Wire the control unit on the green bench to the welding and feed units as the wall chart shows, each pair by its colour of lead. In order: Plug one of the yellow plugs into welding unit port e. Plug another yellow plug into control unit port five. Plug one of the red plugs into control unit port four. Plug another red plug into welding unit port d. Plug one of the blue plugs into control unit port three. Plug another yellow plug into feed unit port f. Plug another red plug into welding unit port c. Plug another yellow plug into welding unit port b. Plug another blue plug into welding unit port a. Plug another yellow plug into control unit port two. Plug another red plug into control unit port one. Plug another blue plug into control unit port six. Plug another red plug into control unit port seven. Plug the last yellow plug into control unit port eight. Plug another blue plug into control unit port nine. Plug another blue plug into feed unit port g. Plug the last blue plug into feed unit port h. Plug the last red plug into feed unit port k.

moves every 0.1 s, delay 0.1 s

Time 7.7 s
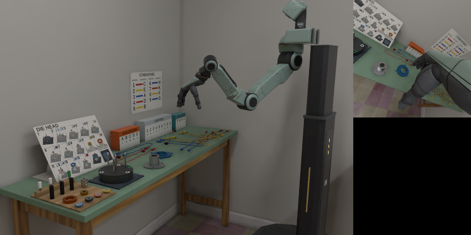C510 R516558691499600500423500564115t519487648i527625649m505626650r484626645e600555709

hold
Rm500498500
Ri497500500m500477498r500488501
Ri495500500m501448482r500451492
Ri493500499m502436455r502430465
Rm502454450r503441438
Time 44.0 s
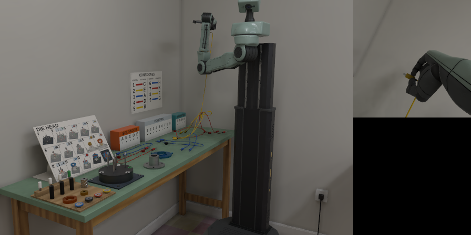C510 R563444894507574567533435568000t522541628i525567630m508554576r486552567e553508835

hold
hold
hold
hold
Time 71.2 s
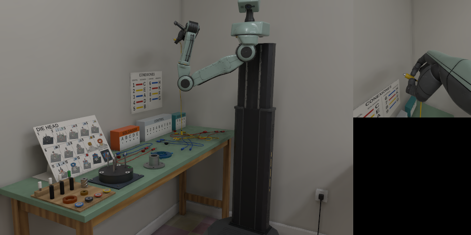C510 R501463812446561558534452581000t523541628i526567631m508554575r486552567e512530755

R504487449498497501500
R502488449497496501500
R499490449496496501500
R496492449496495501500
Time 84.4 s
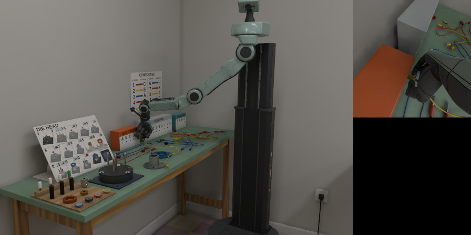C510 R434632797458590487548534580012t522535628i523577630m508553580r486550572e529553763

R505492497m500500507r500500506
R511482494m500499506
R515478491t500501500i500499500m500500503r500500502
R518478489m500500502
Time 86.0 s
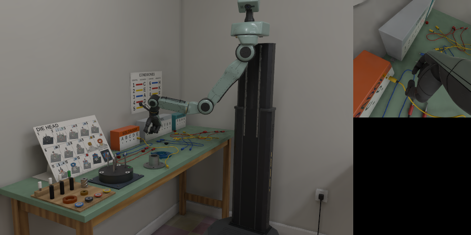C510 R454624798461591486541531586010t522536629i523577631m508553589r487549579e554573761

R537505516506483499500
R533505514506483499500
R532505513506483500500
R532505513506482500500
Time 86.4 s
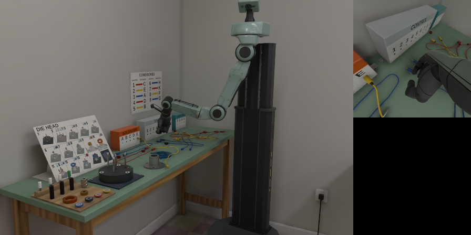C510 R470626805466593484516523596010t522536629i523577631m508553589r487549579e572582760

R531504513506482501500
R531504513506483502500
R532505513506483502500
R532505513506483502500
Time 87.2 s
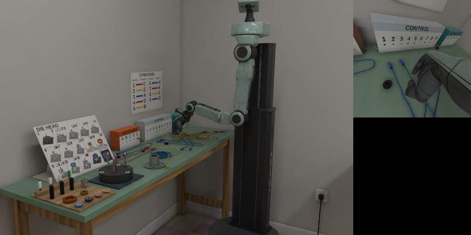C510 R499630817471594483464506593010t522536629i523577631m508553589r487549579e602587751

R533505513504488503500
R531505512503493501500
R526504511501497500500
R515502507
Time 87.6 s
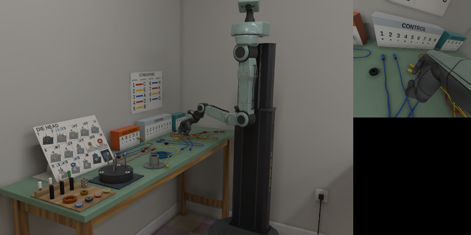C510 R513632822470594483451500587010t522536629i523577631m508553589r487549579e608587746

hold
hold
hold
hold
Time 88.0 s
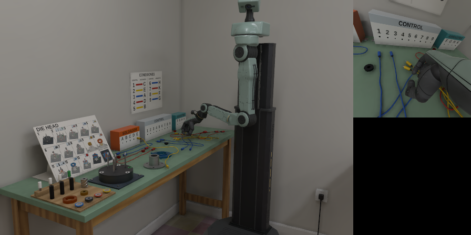C510 R515632823470594483450500587010t522536629i523577631m508553589r487549579e608587745

B501500500
B508500500
B520500500
B533500500
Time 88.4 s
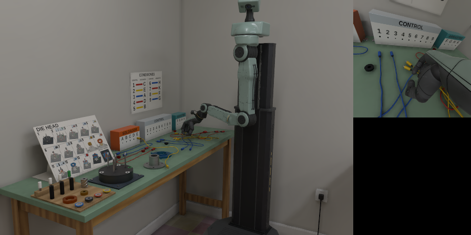C510 R514632822470594482450501587010t522536629i523577631m508553589r487549579e606587742

B543500500
B549500500
B549500500
B544500500
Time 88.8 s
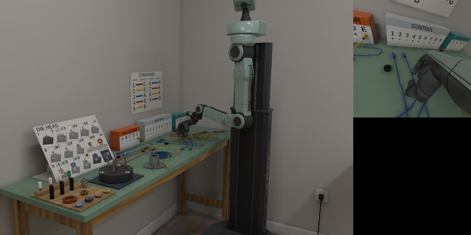C510 R503632805471594483450500587010t522536629i523577631m508553589r487549579e595587725

B535500500
B524500500
hold
B501500496
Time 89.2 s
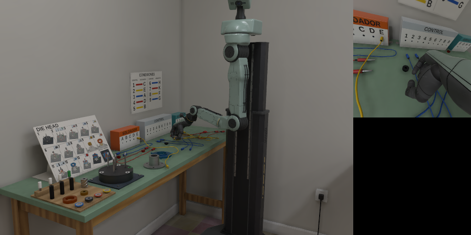C510 R495632793471594483450500587010t522536629i523577631m508553589r487549579e588587716

B500500491
B501500484
B502500477
B503500470
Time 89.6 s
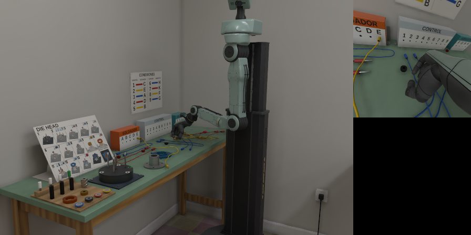C510 R498632798470594484453500588010t522536629i523577631m508553589r487549579e587587716

R500500500 B504500465
B504500459
R501500501 B505500454
B505500449
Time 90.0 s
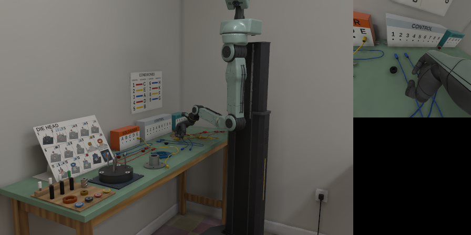C510 R504632807468594487464500593010t522536629i523577631m508553589r487549579e584587716

B505500445
R500500500 B506500441
B507500438
B506500436
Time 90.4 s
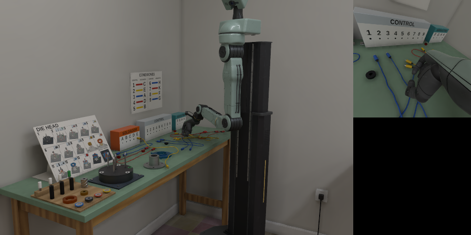C510 R516632820467594493480500598010t522536629i523577631m508553589r487549579e578587716

R500500500 B506500434
B507499433
B507500433
B507500433
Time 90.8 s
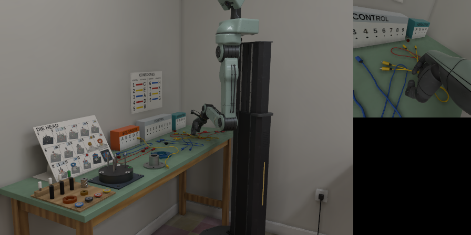C510 R533632832466594500501500600010t522536629i523577631m508553589r487549579e572587718

B507500433
B507500434
B506500437
B506500440
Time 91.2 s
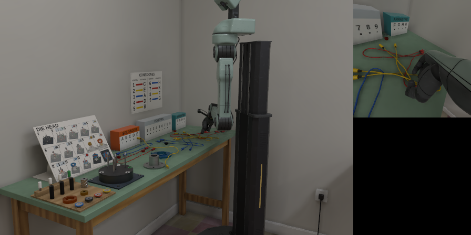C510 R551632841466594507521500598010t522536629i523577631m508553589r487549579e567587721

B506500444
B505500448
B505500452
B505500457
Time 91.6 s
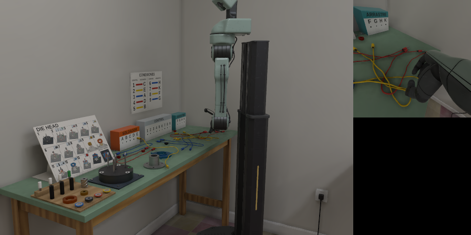C510 R568632845468594512537500593010t522536629i523577631m508553589r487549579e563587724

B504500462
B503500468
B503500475
R499500500 B502500481
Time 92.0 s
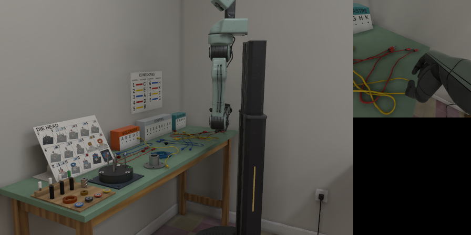C510 R579632846470594516547500588010t522536629i523577631m508553589r487549579e561587726

B501500487
hold
hold
hold
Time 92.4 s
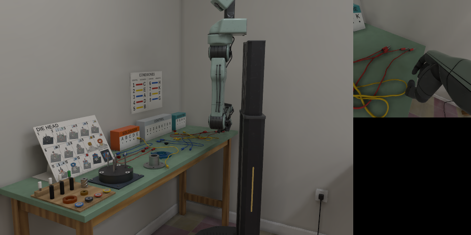C510 R582632846470594517550500586010t522536629i523577631m508553589r487549579e561587727

R501491500 B500500500
R501484500
R501496500
R500511500
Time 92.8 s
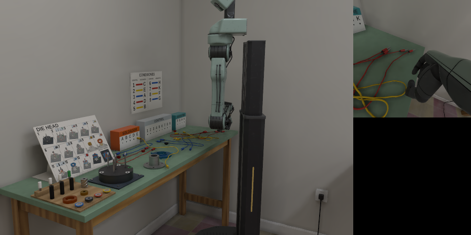C510 R582628846470594517550500586010t522536629i523577631m508553589r487549579e561587727

R500512500
hold
hold
hold
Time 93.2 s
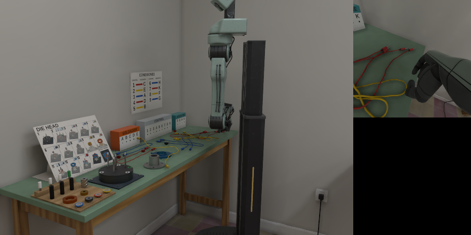C510 R582632846470594517550500586010t522536629i523577631m508553589r487549579e561587727

hold
R492507505
R484515509
R484520509
R489522507
